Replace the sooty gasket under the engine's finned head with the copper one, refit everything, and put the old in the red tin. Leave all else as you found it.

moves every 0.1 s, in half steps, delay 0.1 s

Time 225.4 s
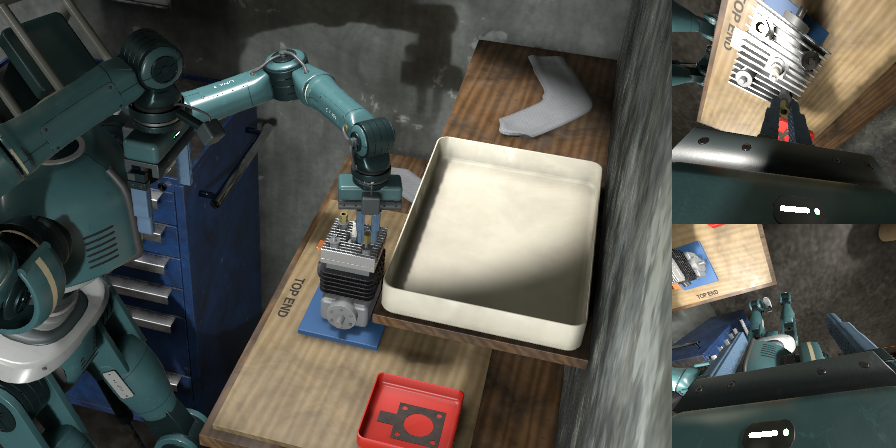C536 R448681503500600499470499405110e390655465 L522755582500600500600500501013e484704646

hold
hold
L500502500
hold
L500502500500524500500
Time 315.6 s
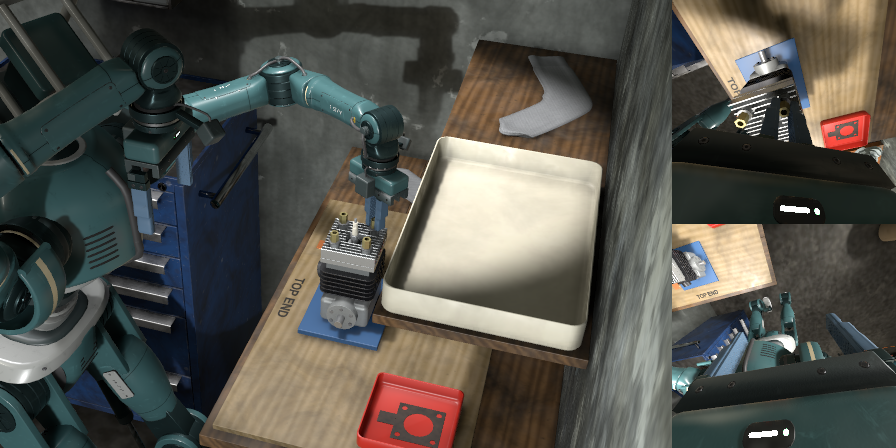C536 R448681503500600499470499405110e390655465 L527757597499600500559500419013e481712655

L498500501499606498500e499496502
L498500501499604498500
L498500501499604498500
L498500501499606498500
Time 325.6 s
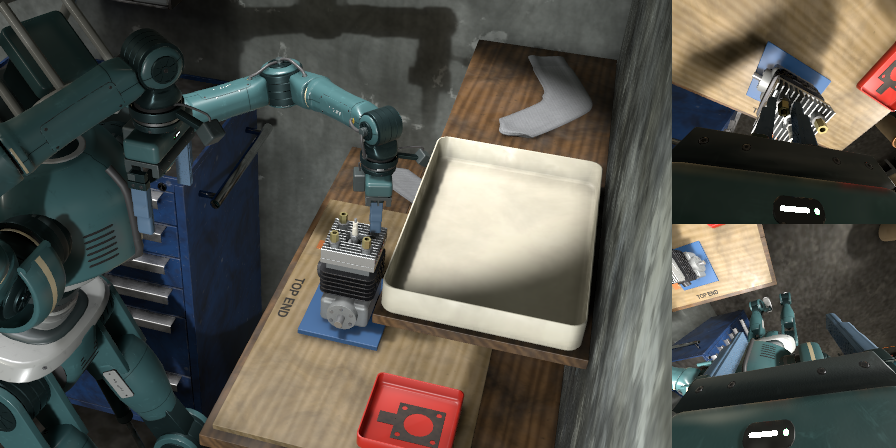C536 R448681503500600499470499405110e390654465 L527757597500600500509500400022e481713655

L500500500501396502500
L502500499500394500500
L500500500500396500500
L501500502498394501500
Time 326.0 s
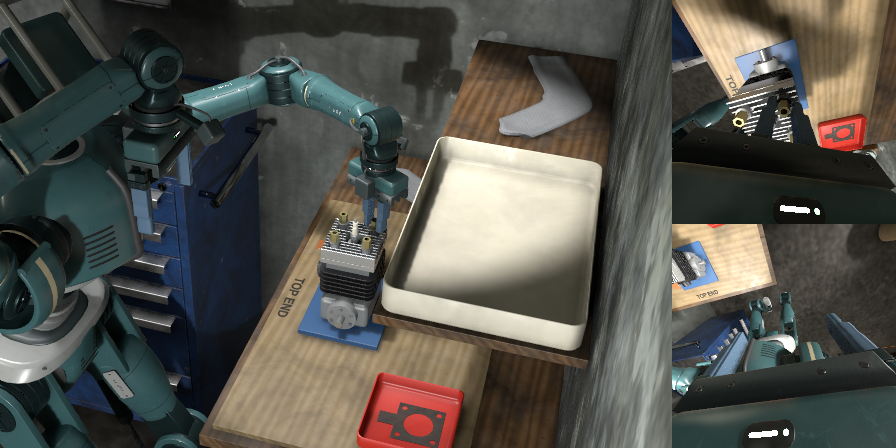C536 R448681503500600499470499405110e390655465 L527757597500600500577500436022e481712655

L500500500498396501500
L500500500500410500478
L500500500500482500500e501494498
L500500500500562500500
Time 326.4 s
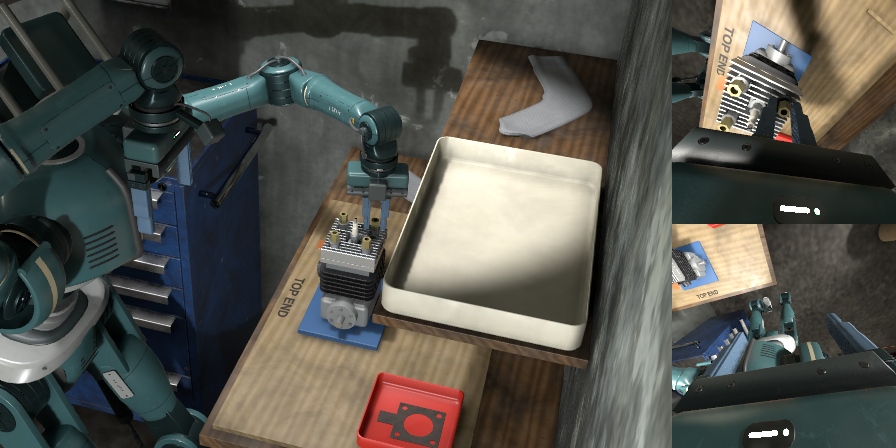C536 R448681503500600499470499405110e390655465 L527757597500600500600500497016e481712656

L500500500500598500500
L500500500500606500500
L500500500499606498500
L500500500501604498500
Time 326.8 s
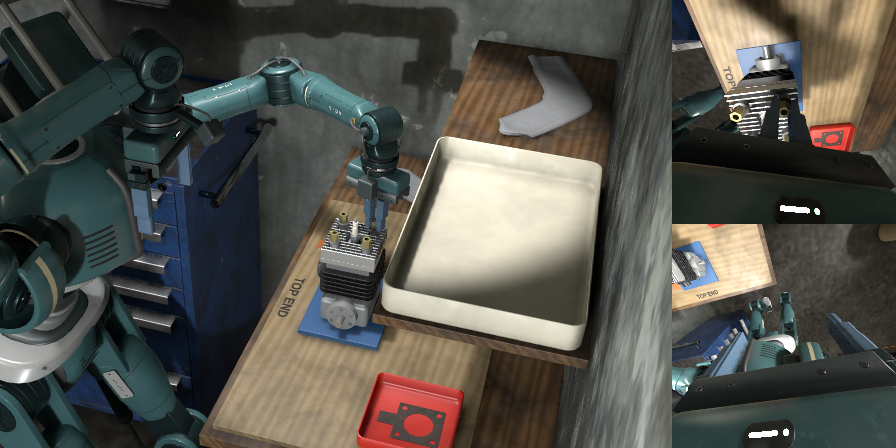C536 R448681503500600499470499405110e390654465 L527757597499600500573500432013e481712655

L500500500501604498500e501496498
L500500500499606498500
L500500500499606498500
L498500501499606498500
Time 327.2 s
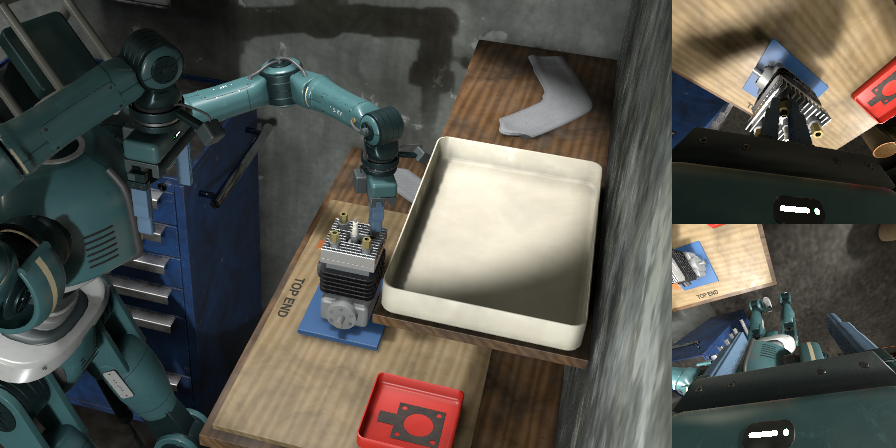C536 R448681503500600499470499405110e390654465 L527758597499600500504500400013e481712655

L498500501499604498500
L498500501499590498510
L500500500499518498509
L501500502499440498500e495492505
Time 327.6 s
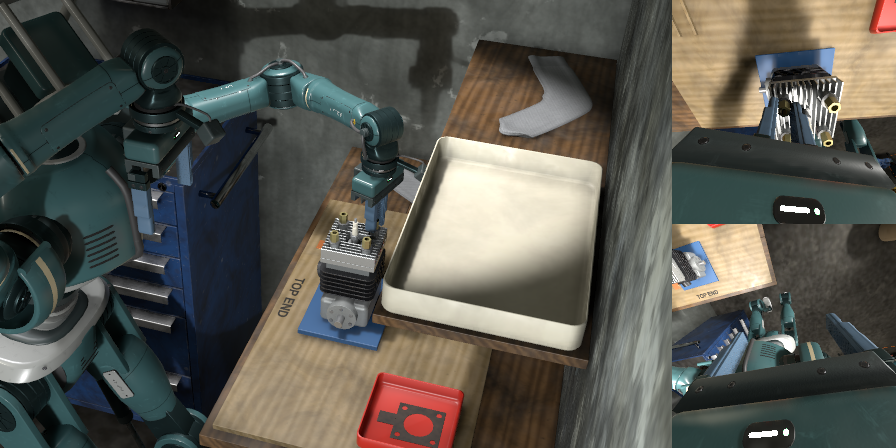C536 R448681503500600499470499405110e390654465 L527758597499600501441500419022e482713655

L500500500498402501500
L500498500498394501500
L500500500500394500500
L500500500500396500500
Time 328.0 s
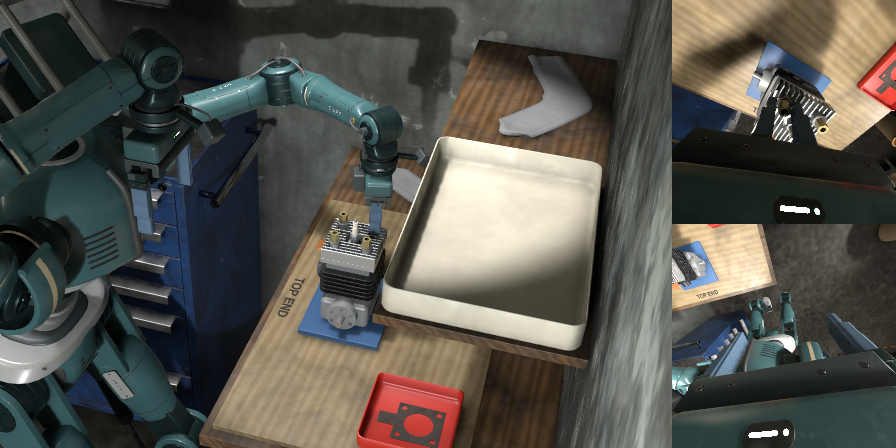C536 R448681503500600499470499405110e390655465 L527757597500600500509500400022e481712655

L500500500498396501500
L500500500498394501500
L500500500501394502500e498490501
L500500500501396502500
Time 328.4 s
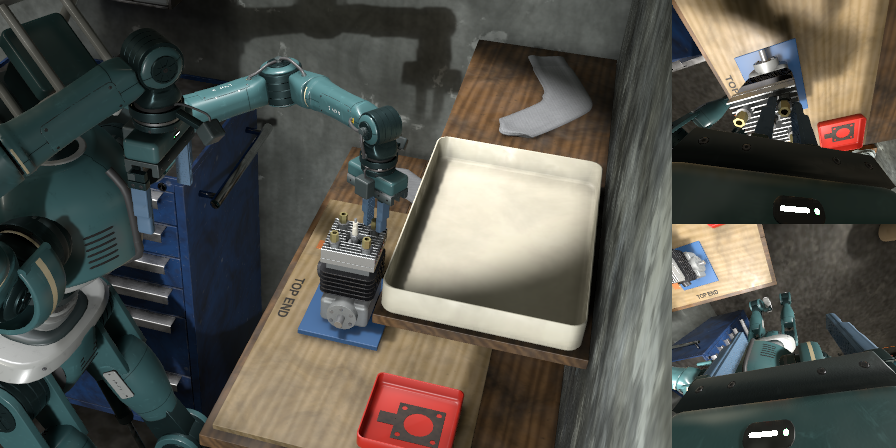C536 R448681503500600499470499405110e390655465 L527758597500600500577500436022e481712656

L500498500498396501500
L500500500498408501478
L500500500500476500500
L500502500500546500500
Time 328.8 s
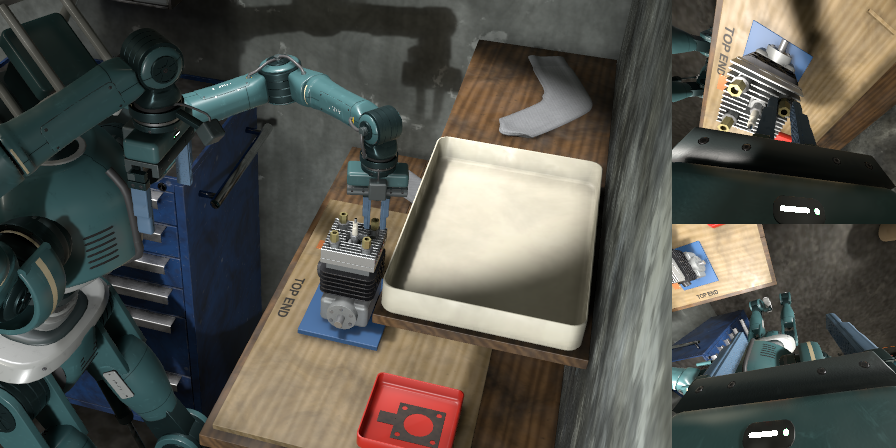C536 R448681503500600499470499405110e390655465 L527757597500600500600500498015e481711656

L500500500500548500500
hold
L499500498500504500500
hold
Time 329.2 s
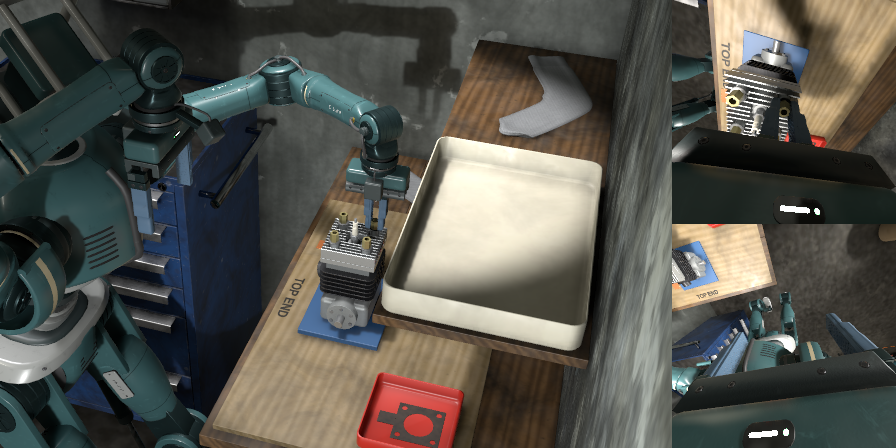C536 R448681503500600499470499405110e390655465 L527757597500600500596500473013e481712656

hold
hold
L500500500500538500500
L500502500502578499500
L500502500501592498500
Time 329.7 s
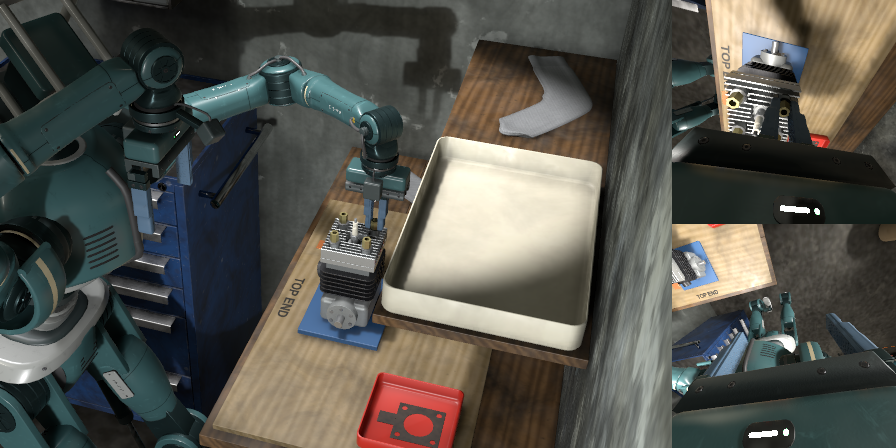C536 R448681503500600499470499405110e390655465 L527757597500600500593500462013e481712655

L500502500501592498500e500496500
L500502500499592498500
L498502501499590498500
L498502501499578498500
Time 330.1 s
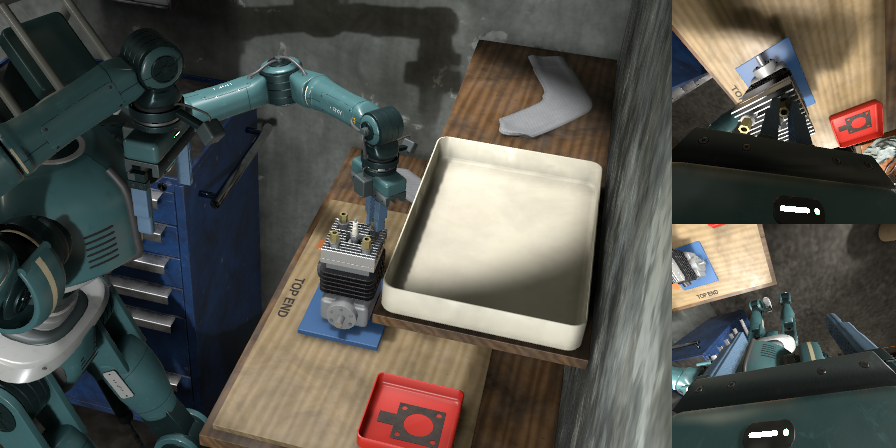C536 R448681503500600499470499405110e390654465 L527757597499600500547500412013e481712655

L498502501499564498500
L498502501499560498500
L498502501500556500500
L498502501500536500500
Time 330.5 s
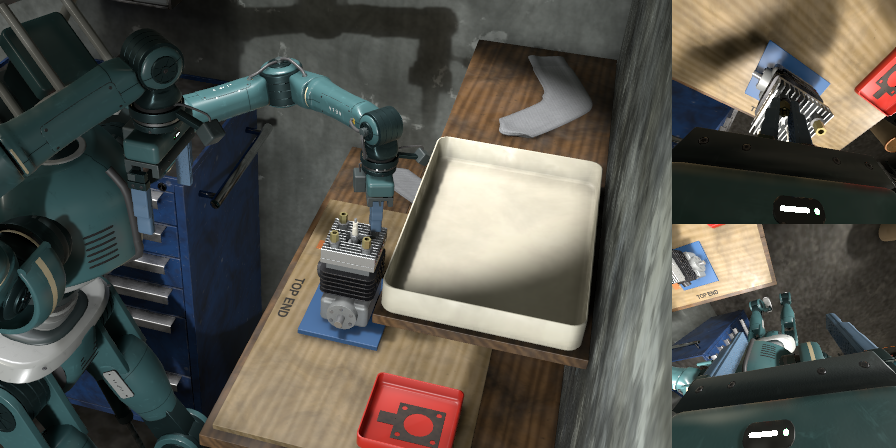C536 R448681503500600499470499405110e390655465 L527757597500600500499500400013e481712655

hold
hold
L500502500500504500514
hold
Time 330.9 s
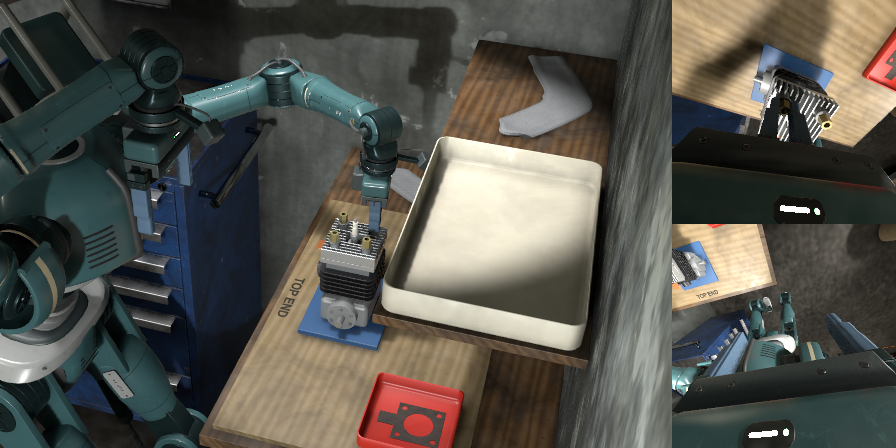C536 R448681503500600499470499405110e390655465 L527757597500600500485500401014e481713655

hold
hold
hold
hold
L499464504
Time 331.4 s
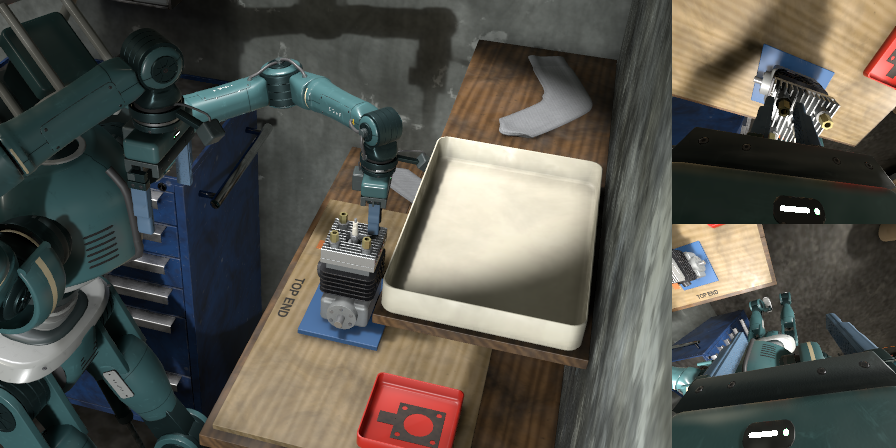C536 R448681503500600499470499405110e390655465 L527758597500600501483500401028e481713655

L494430510500500500532
L478432535
L460454560500500500500
L450474579
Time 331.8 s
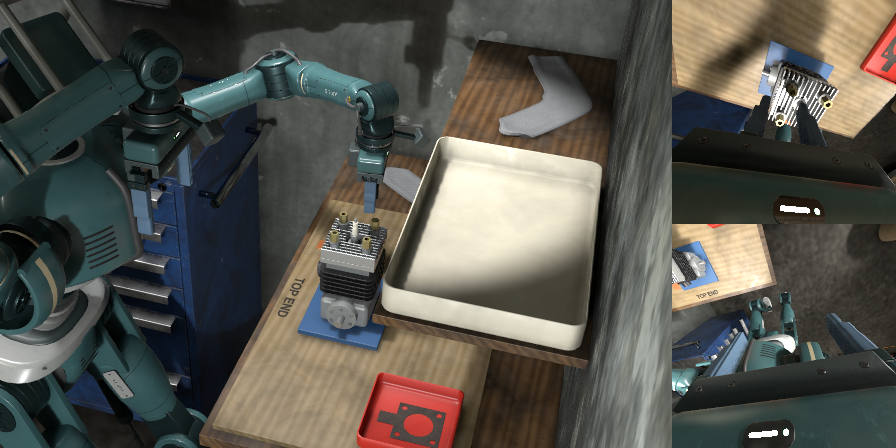C536 R448681502500600499470499405110e390654465 L524746602500600500483500401042e480709657

L445488583e442504569
L445496583e433506569
L447500580
L453502574
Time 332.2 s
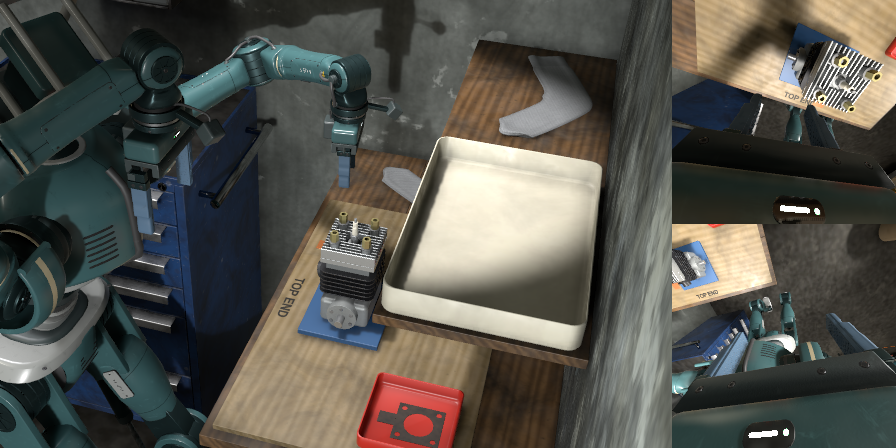C536 R448681503500600499470499405110e390655465 L512743620500600500483500401060e467710673

L464500561
L478500535
hold
hold
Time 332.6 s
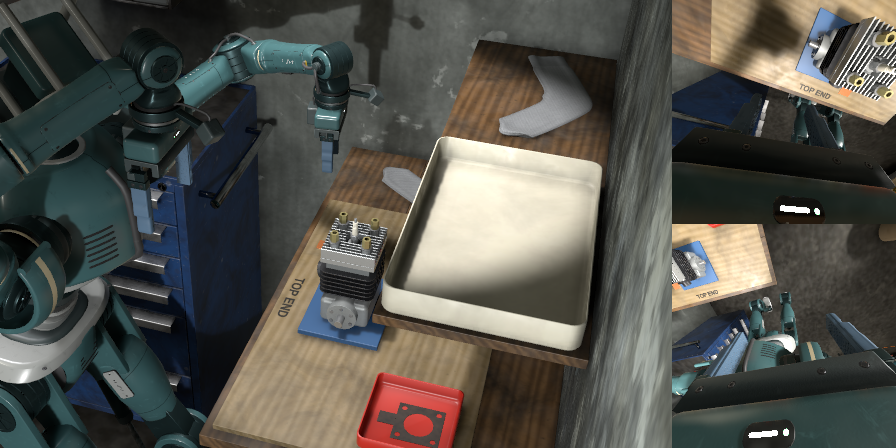C536 R448681503500600499470499405110e390655465 L505743631500600500483500401060e456713681

hold
hold
hold
L500500500
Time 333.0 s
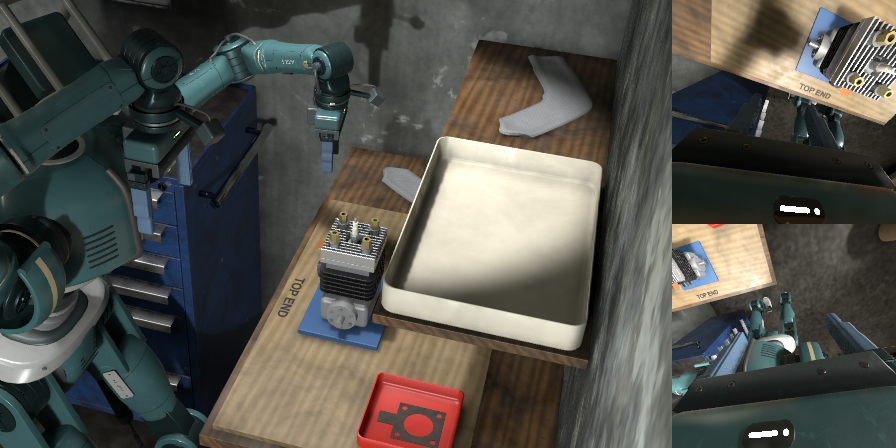C536 R448681503500600499470499405110e390655465 L505743631500600500483500401060e456713681

hold
hold
hold
hold
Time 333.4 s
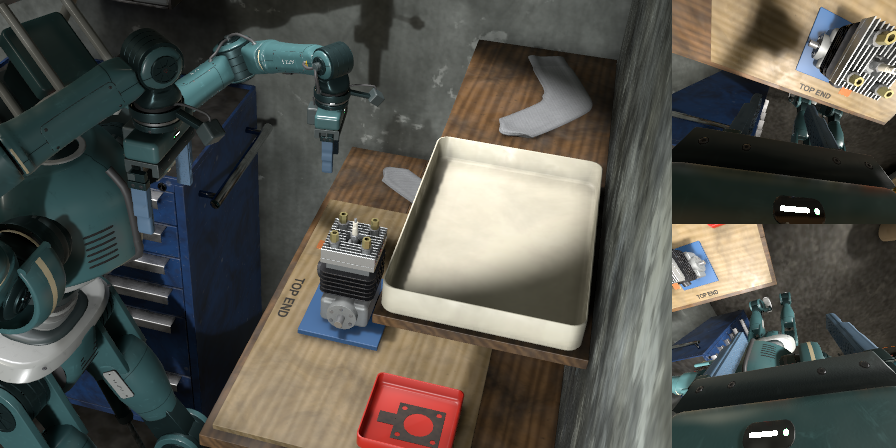C536 R448681503500600499470499405110e390655465 L505743631500600500483500401060e456713681

done
